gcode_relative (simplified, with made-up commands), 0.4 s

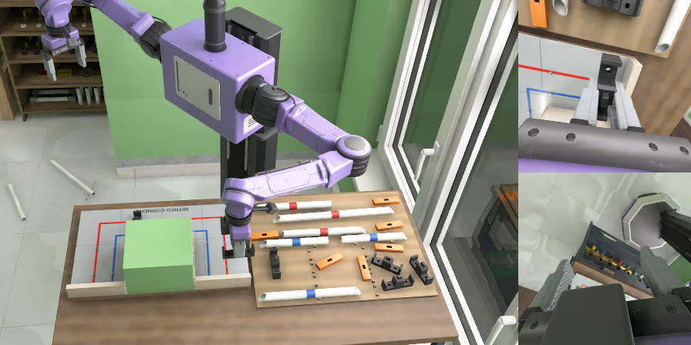R 384 -289 332, 0 0 -100, -100 0 0, 94. L 392 432 114, 0 1 -100, 64 77 0, 21. Base. Camera 1127 1106 1349, -55 -47 -69, -67 74 4

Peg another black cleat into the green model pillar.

T2 G91 G1 X18.6 Y-22.5 Z-42.1 A-0.3 B-0.2 C-0.9 S0.0
